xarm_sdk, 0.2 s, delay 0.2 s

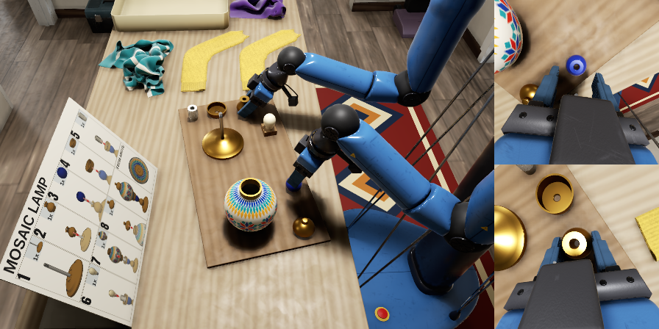R 520 -329 29, 55 -13 -83, -24 -97 0, 48. L 393 -24 83, 23 -18 -96, -63 -78 0, 56. Base. Camera 545 563 848, -2 -63 -78, -100 4 0
right.set_servo_cartesian([519.7, -329.2, 28.7, -179.8, -34.2, -13.8])
right.set_gripper_position(438)
left.set_servo_cartesian([393.4, -23.6, 82.6, 180.0, -17.0, -39.1])
left.set_gripper_position(511)
base.move(0.0, 0.0, 0.0)

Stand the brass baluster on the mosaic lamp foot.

right.set_servo_cartesian([520.4, -326.8, 48.0, -179.8, -34.2, -13.6])
right.set_gripper_position(350)
base.move(0.0, 0.1, 0.0)
